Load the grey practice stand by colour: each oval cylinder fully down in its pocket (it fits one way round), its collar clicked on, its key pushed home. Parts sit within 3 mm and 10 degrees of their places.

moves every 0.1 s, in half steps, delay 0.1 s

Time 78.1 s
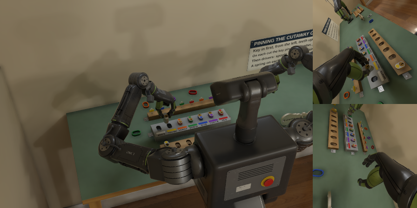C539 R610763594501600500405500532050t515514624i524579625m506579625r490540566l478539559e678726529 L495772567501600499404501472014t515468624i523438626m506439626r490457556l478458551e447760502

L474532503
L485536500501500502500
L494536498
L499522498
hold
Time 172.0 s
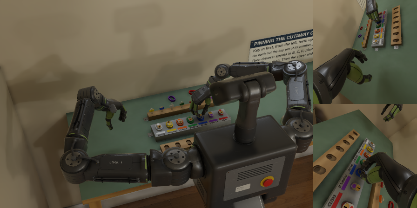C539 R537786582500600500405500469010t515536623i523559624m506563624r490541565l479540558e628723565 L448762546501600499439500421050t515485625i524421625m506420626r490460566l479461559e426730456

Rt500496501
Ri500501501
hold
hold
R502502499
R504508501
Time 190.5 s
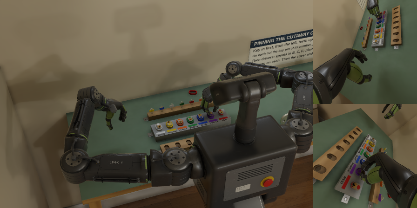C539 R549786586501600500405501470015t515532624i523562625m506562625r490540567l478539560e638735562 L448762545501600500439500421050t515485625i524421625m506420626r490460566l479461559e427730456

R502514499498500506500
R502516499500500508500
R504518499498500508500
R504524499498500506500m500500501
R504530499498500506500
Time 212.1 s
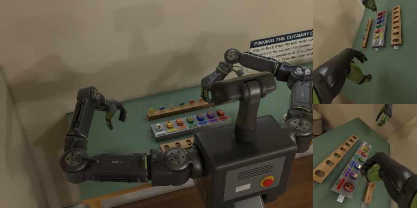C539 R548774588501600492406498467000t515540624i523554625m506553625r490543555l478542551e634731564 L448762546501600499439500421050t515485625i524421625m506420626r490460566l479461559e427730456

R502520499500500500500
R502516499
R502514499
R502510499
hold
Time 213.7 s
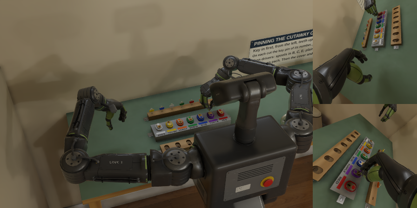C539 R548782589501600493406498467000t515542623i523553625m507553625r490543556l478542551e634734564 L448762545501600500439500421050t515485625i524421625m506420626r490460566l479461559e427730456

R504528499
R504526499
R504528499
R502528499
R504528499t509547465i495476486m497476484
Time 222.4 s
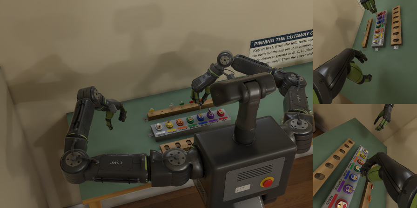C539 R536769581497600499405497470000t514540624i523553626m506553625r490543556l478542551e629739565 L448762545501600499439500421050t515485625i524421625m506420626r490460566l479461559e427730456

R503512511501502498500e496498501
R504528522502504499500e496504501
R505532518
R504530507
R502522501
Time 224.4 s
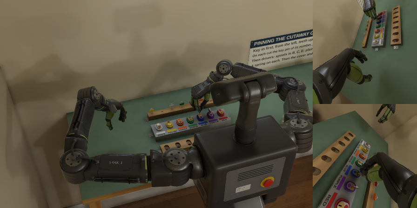C539 R536782584496600501404497472000t514541623i524551625m506553625r490543556l478542551e629745564 L448762545501600500439501421050t515485625i524421625m506420626r490460566l479461559e427730456

R506538500
R506536500
R504536499
R504534499
R504532499
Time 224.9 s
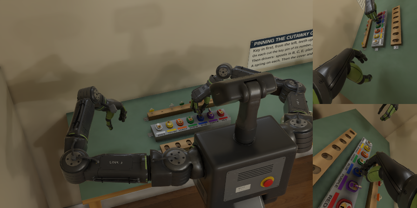C539 R536786584496600501404496472000t514541624i524551625m506553625r490543556l478542551e629747564 L448762545501600500439501421050t515485625i524421625m506420626r490460566l479461559e427730456

R504528499
hold
hold
R504514499
R504502499t507540476i494480490m498480488e499492502
R504502499t502515494i498493497m499493496
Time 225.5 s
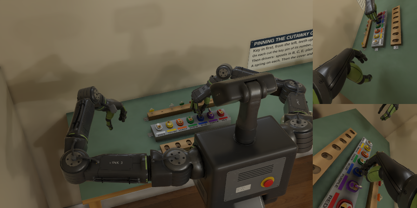C539 R536786584496600501404497472000t514541624i524551625m506553625r490543556l478542551e629746564 L448762545501600500439501421050t515485625i524421625m506420626r490460566l479461559e427730456

R504502499t500499500i500501500m500501500
Rt500497500i500503500m500503500
R504502499t500495500i500504500m500504500
Rt501490500i500511499m500509499r500500503l500499504
Rt501492500i499511499r500499504l500499503
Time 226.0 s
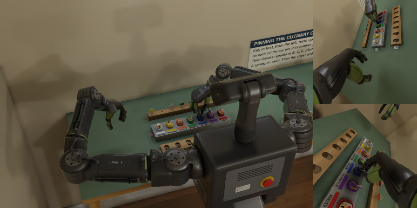C539 R536787585497600501404498472005t514536624i524556625m506558625r490543556l478542551e629746564 L448762546501600499439500421050t515485625i524421625m506420626r490460566l479461559e427730456

Rt501496500i499506500m500505500r500498507l501498506
Rm500501501r500499504l500500503
Rr500501504l500500503
Rr500500502l500500502
Rt500500501r500500502
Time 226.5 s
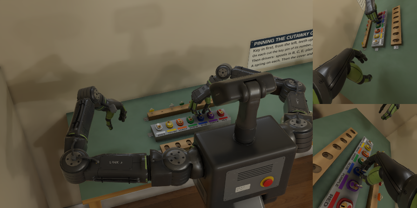C539 R536786585497600501404498472018t515531624i523564625m506564625r490542563l478540557e629746564 L448762545501600500439500421050t515485625i524421625m506420626r490460566l479461559e427730456

hold
R501492498r500499501l500500501
R498468499499500498500r500499501
R491442502499502496500
R474440505499516496500r500500501l501499501
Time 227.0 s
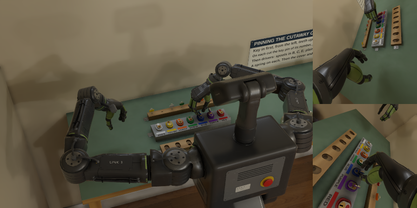C539 R535780585499600500404499472018t515531625i523563625m506564625r490540565l478540559e627743565 L448762546501600499439500421050t515485625i524421625m506420626r490460566l479461559e427730456

R457454506499532498500
R441470509499552498500
R425482513500570500500e456460508
R414488514502576501500
R410488515502578501500
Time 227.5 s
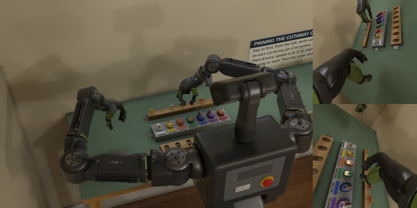C539 R518773588501600499403501523018t515531625i523563625m506564625r490541566l479539560e615733567 L448762546501600499439500421050t515485625i524421625m506420626r490460566l479461559e427730456

R406490515502578501500
R404490515502578501500
R406490515502578501500
R412492515504578501500
R432496511504574501500
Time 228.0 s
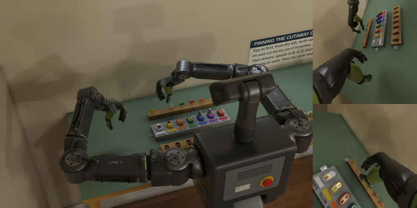C539 R492771592501600499442501581018t515531625i523563625m506564625r490541566l479539560e584726562 L448762546501600499439500421050t515485625i524421625m506420626r490460566l479461559e427730456

R450504506502566501500e394492449
R465518506502540501500
R471532506
R482544503
R491544502
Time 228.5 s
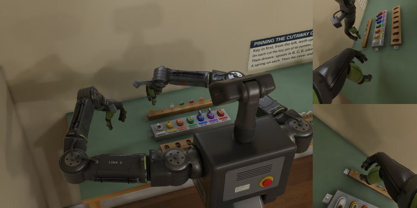C539 R482777594500600500470500595018t515531625i523563625m506564625r490541566l479539560e566728553 L448762546501600499439500421050t515485625i524421625m506420626r490460566l479461559e427730456

R498526499
hold
hold
hold
R504510499
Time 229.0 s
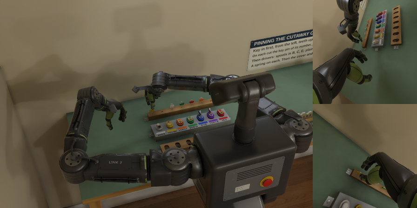C539 R481781594500600500469500595018t515531625i523563625m506564625r490541566l479539560e566730553 L448762545501600499439500421050t515485625i524421625m506420626r490460566l479461559e427730456

R502524499
R502530499e494528498
R503528497e497530497
R503516497
hold
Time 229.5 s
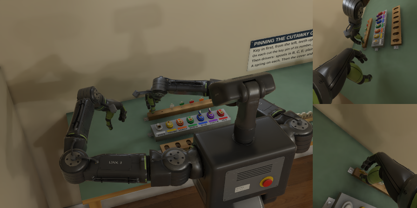C539 R481787594500600500469500595018t515531625i523563625m506564625r490541566l479539560e566736553 L448762546501600500439501421050t515485625i524421625m506420626r490460566l479461559e427729456

hold
Rt500506500i500495500m500495500
hold
Rt500506500i500495500m500494500
Rt500506500i500495500m500494500
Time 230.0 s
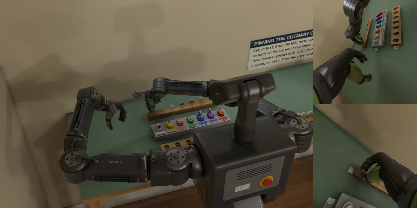C539 R481788594500600500469500595007t515536625i523559625m506559626r490541566l479539560e565736553 L448762545501600499439500421050t515485625i524421625m506420626r490460566l479461559e427730456

Rt500506500i500495500m500494500
Rt500506500i500495500m500494500
Rt500502499i500496500m500499499
Rt501510496i499496498m500496497r500500499l500500499
Rt502518493i498494497m499493496r500500497l500500497
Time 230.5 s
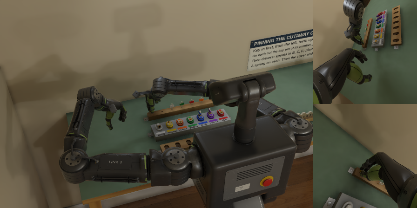C539 R481788594500600500469500595000t515539625i524554626m506555626r490540566l479539560e565736553 L448762545501600499439500421050t515485625i524421625m506420626r490460566l479461559e427730456

Rt503523491i498492496m499490495
Ri498491496r500500497l501500497
R502492499t502520492i498490496r500500497l501501497
R502468499
R503440497r500500497l500500498
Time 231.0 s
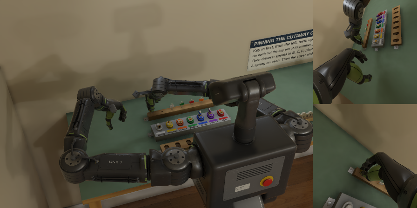C539 R481785594500600500469500595000t515541624i523555625m506554625r491540561l479540555e565735553 L448762546501600499439500421050t515485625i524421625m506420626r490460566l479461559e427730456

R510424488499494502500l500500498
R518428480499484502500r499500497l500500498
R523450478500460500500e554476529
R525474472500436500500e567492535
R529488465499424502500r500501498l500501499e577510536
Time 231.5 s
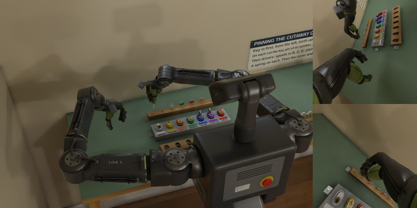C539 R485771589500600500444499583000t515541624i523555625m506554625r490540558l479540552e577728559 L448762545501600499439500421050t515485625i524421625m506420626r490460566l479461559e427730456

R533490460499422502500e577516529
R536494457499420502500
R536494457499420502500
R536494457499420502500r500502499l500501499
R535494458499422502500
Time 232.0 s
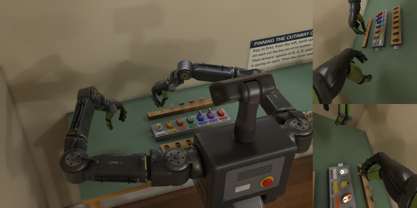C539 R494769578498600500403498523000t515541624i523555625m506554625r490542556l478541551e594734565 L448762545501600500439501421050t515485625i524421625m506420626r490460566l479461559e427730456

R533496460499426502500
R530494463499434502500
R523496473499452502500
R515498484499470502500
R507498492500486500500e498494499
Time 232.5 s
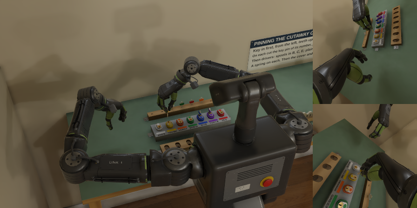C539 R500769570497600499404497472000t515541624i523555625m506554625r490543556l478542551e597739566 L448762545501600499439500421050t515485625i524421625m506420626r490460566l479461559e427730456

R503498497498496499500e498492499
Re498496499
hold
hold
R503512511497498495500
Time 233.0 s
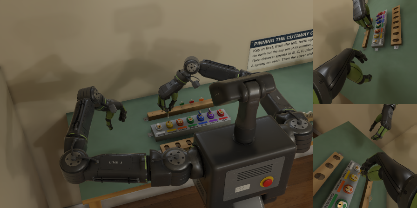C539 R500769570497600498405497470000t515541624i523555625m506554625r490543556l478542551e597738566 L448762545501600499439500421050t515485625i524421625m506420626r490460566l479461559e427730456

R502526521492496493500
R501532517493496496500
R502528509
R504524501
R504518499
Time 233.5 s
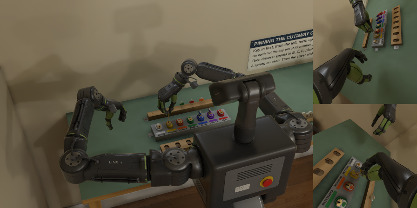C539 R500776573501600494405499468000t515541624i523555625m506554625r490543556l478542551e594742565 L448762546501600499439500421050t515485625i524421625m506420626r490460566l479461559e427730456

R502514499
R502510499
R502506499
hold
R502504499
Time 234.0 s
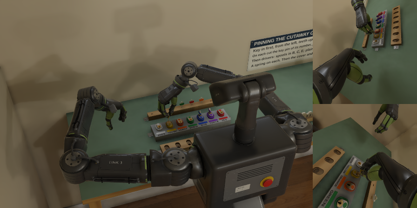C539 R500778573500600495405498468000t515541624i523555625m506554625r490543556l478542551e594743565 L448762545501600500439500421050t515485625i524421625m506420626r490460566l479461559e427730456

hold
R502504499501500498500t503525489i498488495m499487493l500500501
R502506501502500499500t506539476i496480489m498480487r500500501
R502510501t508548465i494474486m498474483
R504514501502500501500t509548464
R504518501t509548465i495474486m497474483r499500499
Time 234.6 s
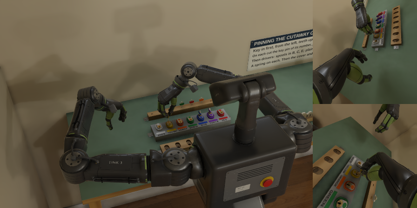C539 R500779573500600496405499468000t515543624i523554625m506554625r490543557l478542551e594744565 L448762545501600500439500421050t515485625i524421625m506420626r490460566l479461559e427730456

R504522501i494473485m498474482
R504526499l501500499
R504528499
R504526499
R504526499
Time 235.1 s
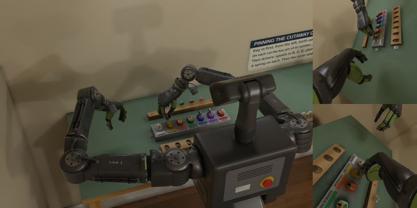C539 R500783574500600496405499468000t515543624i523554625m506554625r489543556l478542551e594746564 L448762545501600499439500421050t515485625i524421625m506420626r490460566l479461559e427730456

R504526499
R504526499
R504528499
R504528499
R504526499t509548464i494474486m498475484r500501500
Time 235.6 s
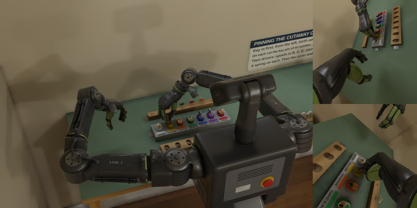C539 R500786574499600496405498468000t515543624i523554625m506554625r489543556l478542551e594748564 L448762545501600500439500421050t515485625i524421625m506420626r490460566l479461559e427730456

R502528499
hold
hold
R502514499
R504502499t506539476i496480490m498480489
R502500499t502515494i498493497m499493496
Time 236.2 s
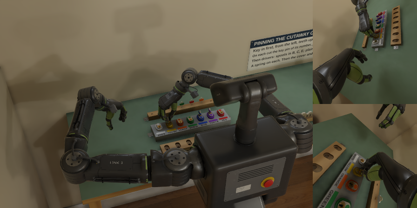C539 R500786574500600496405499468000t515543624i523554625m506554625r490543556l478542551e594747564 L448762545501600500439501421050t515485625i524421625m506420626r490460566l479461559e427730456

Rt500499500i501501500m500501500
Rt500497500i501503500m500503500
Rt500496500i501505500m500505500
Rt500488500i500510500m500510500r500498504l500498504
Ri500507500m500507500r500499503l500499503
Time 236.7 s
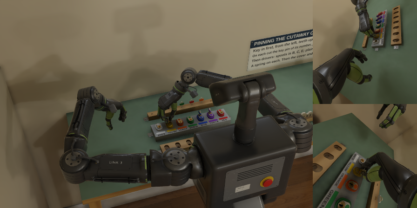C539 R500786574501600496405499468005t515538624i523559625m506558625r490543556l478542551e594748564 L448762546501600499439500421050t515485625i524421625m506420626r490460566l479461559e426730456

Rt500493500i500503500m500503500r500498507l501498505
Rt500499500r500499504l501499503
Rr500500504
Rr500500502l500500502
Rr500500502
Rr500500502l500500502
